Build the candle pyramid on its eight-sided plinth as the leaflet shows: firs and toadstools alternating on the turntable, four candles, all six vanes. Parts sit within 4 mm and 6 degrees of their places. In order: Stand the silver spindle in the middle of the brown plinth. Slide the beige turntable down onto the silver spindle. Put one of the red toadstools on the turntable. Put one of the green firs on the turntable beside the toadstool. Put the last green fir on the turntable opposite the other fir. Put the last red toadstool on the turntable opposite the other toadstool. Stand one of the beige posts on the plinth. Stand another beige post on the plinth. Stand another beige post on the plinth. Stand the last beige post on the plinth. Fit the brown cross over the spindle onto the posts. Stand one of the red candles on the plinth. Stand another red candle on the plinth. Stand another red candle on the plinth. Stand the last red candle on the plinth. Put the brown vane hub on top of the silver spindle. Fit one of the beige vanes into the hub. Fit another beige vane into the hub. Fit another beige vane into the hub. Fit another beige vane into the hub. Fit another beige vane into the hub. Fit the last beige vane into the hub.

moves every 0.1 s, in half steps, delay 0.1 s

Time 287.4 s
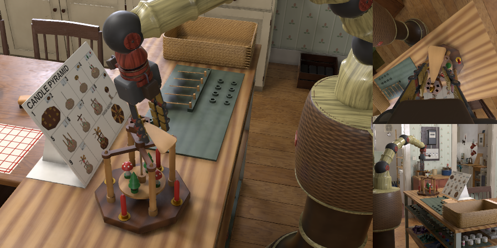C535 R480652469516597519434525429044e561568507

hold
hold
R503486500
R502474499
R500454497
R502442499
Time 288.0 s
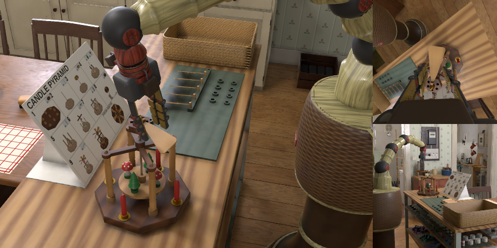C535 R480650468516597519434525429044e561568507

R503444508500504500500
R505458521500508500500
R511478546502516499500
R516494570502524499500
R520510594502532499500
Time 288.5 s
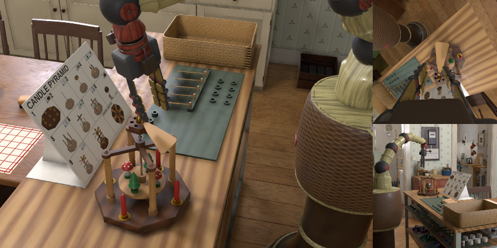C535 R481640474518597519428526435044e562564510

R523518607502536499500
R524526613502540499500
R523528611502540496500
R523530611502540496500
R522530612503540498500
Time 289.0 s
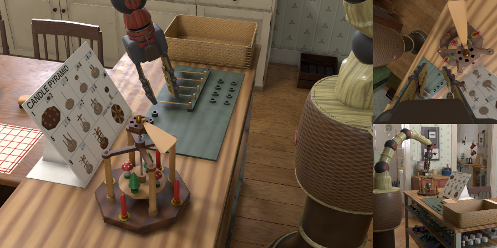C535 R486646503525596512411528464044e566555525

R524528613503540498500
R524528613500540497500
R524530613500540497500
R523530614500540497500
R522530612503540498500
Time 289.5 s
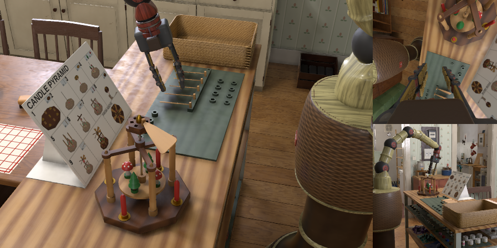C535 R491656533530595501405530500044e568551541

R523528611503540498500
R525530610500538497500
R523530611500538497500
R522530612500540497500
R522532612500540497500
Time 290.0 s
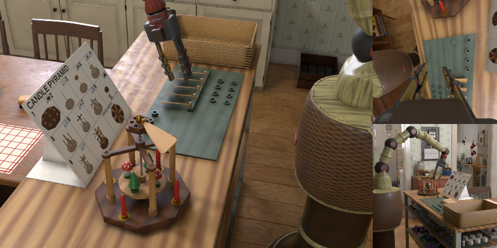C535 R495664560532594491411533531044e568552558

R522532612500540497500
R523530611500540497500
R523528611499540498500
R523530611500538500500
R522530612502538499500
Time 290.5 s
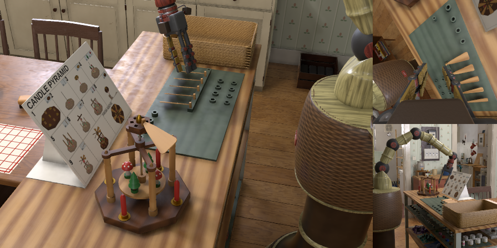C535 R500674593528593477432536564044e568556576

R520530611500540497500
R520530611499540498500
R520532611499540498500
R520530611500540500500
R522532610500540500500
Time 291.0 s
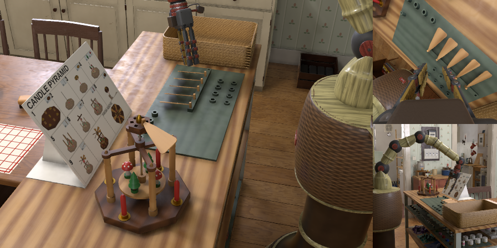C535 R505682621520592467458538582044e569565595

R521530608500540500500
R521532608499540498500
R519536605499538498500
R518546598500536500500
R515552580500530500500
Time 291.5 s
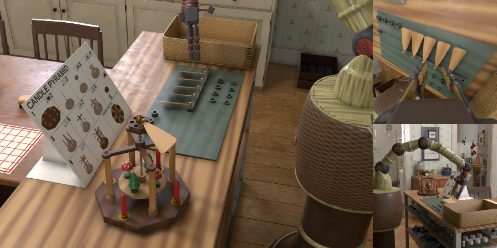C535 R510693654507591459494541591044e572578615

R512554558500522500500
R507548530501514502500
R503534510
R502518499
R502508499
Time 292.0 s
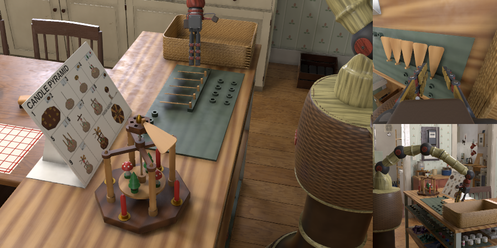C535 R512706665500591458508542591044e573590626

R502502499
hold
hold
hold
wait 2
R501496494
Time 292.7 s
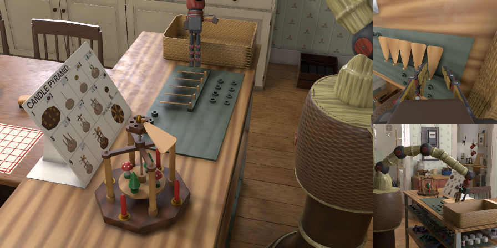C535 R512707666500591459508541591044e573591626

R499496491
hold
R501496494
hold
hold
R502496496
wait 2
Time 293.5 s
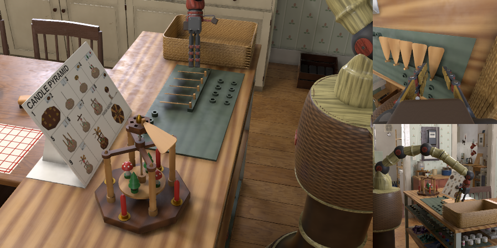C535 R511707665500591459507541591044e573591625

hold
R501506492500502500500
R502516486500502497500
R503524480
R502526482
R501520487
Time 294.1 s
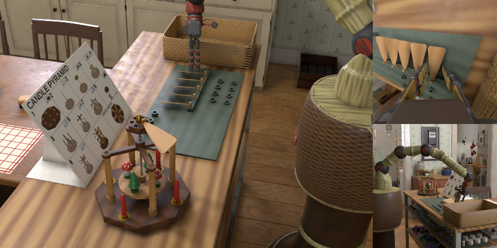C535 R511711662501591459509541591044e572592625

R501508492
hold
hold
R502496499
R502496499500502500460
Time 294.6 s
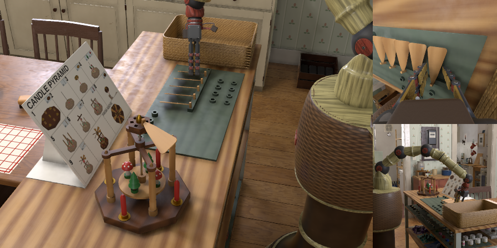C535 R511714661501591459509541591044e571593625

R502496499500502500460
R502496499500500500460
R502496496
R502496496
R502496496501500502460
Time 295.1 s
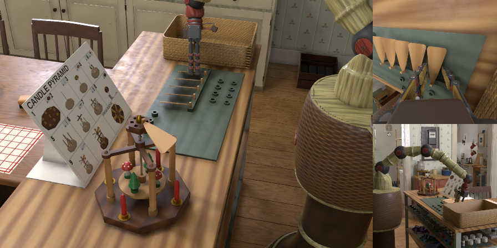C535 R511714661501591458509541591038e571593625

hold
R502496499500500500500
hold
hold
hold
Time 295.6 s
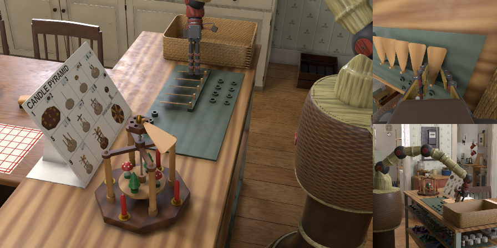C535 R511714661501591458509541591032e571593625

hold
R502494496502500503500
R505490497503500508500
R505486497503500508500
R505480497502500506500
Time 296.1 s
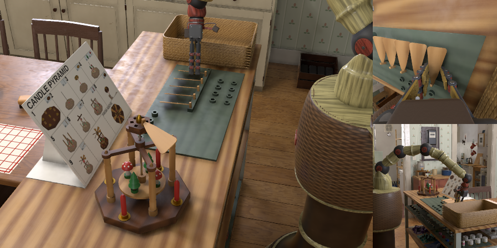C535 R512713661497592460508540591031e573591624

R502470496502500503500
R502462496
R502464496
R502474499
R502486499
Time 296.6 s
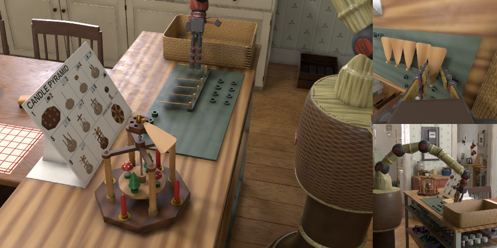C535 R512706661495592461507539592031e575585622

hold
hold
hold
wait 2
R502486496
R501472494
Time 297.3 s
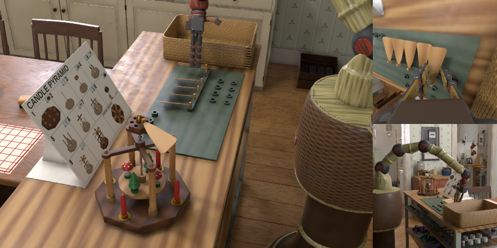C535 R512705661495592461507539592031e575584622

R498452487500498500500
R493438473
R484430447500496500500
R476432419500494500500
R468438400500494500500
